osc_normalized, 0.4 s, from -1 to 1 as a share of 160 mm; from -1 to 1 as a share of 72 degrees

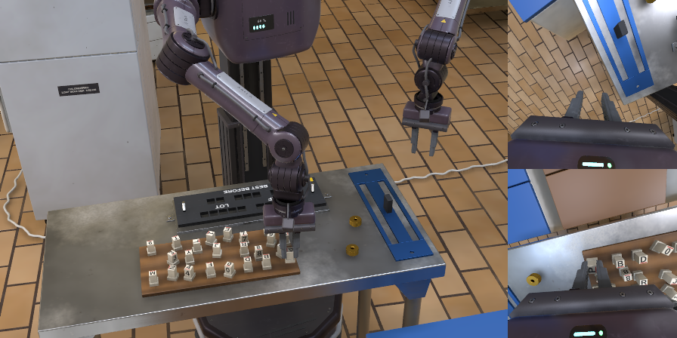R 571 -144 54, 0 0 -100, -32 -95 0, 15. L 405 296 119, 0 0 -100, -68 -73 0, 34. Base. Camera 1735 -615 1118, -79 27 -55, 35 94 -4

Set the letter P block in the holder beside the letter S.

[-0.251, 0.098, 0.215, -0.001, 0.000, -0.203, 1.00, 0.000, 0.000, 0.000, 0.000, 0.000, 0.000, 0.38, 0.000, 0.000, 0.000]
